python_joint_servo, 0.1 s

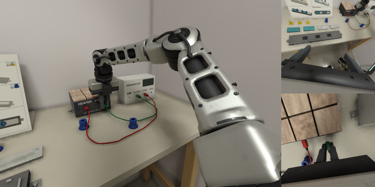R joints -46 140 31 68 -55 70 27, 556 -395 50, 19 -6 -98, -31 -95 0, 12. L joints 22 105 39 134 -48 72 18, 275 192 226, 56 -47 -68, -66 -75 -3, 110. Torso joints 232. Base. Head -52 20. Camera 98 -73 296, 58 -74 -34, -78 -62 0
right.servo_j([-0.797, 2.443, 0.543, 1.195, -0.963, 1.228, 0.472])
right.gripper.move(0.012)
left.servo_j([0.379, 1.835, 0.688, 2.342, -0.832, 1.257, 0.320])
left.gripper.move(0.110)
torso.move(0.232)
base.move(0.000, 0.000, 0.000)
head.move(-0.902, 0.346)

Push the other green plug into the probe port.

right.servo_j([-0.801, 2.447, 0.545, 1.192, -0.962, 1.225, 0.470])
right.gripper.move(0.000)
left.servo_j([0.379, 1.835, 0.687, 2.342, -0.833, 1.257, 0.320])
head.move(-0.901, 0.347)
